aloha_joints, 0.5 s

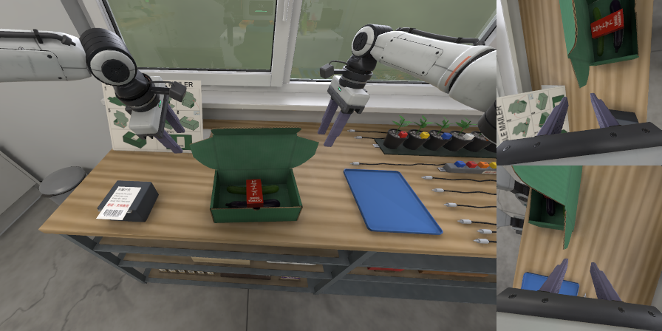R joints 100 23 -105 40 110 -89 -75, 631 -250 193, 0 10 -100, 100 3 0, 55. L joints 120 42 -118 100 92 -63 -32, 572 202 225, 41 -5 -91, -91 -3 -41, 55. Torso joints 330. Base. Head 0 45. Camera 151 1 542, 71 0 -71, 0 -100 0
[2.093, 0.725, -2.062, 1.746, 1.601, -1.095, -0.552, 0.43, 1.752, 0.396, -1.828, 0.704, 1.918, -1.554, -1.309, 0.43, 0.330, 0.000, 0.000, 0.000, -0.001, 0.787]

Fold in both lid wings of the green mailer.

[1.852, 0.431, -1.954, 0.998, 1.985, -1.400, -1.050, 0.43, 1.751, 0.395, -1.828, 0.699, 1.918, -1.555, -1.312, 0.43, 0.330, 0.000, 0.000, 0.000, 0.001, 0.787]
